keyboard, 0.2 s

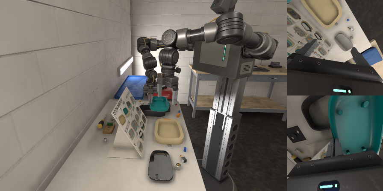R 53 484 1165, 0 100 1, 99 0 -13, 3. L 118 316 800, 0 100 0, 50 0 -86, 110. Base. Camera 625, 0 35 94, 100 0 0

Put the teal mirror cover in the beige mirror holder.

R> d17 f3 s52 x3
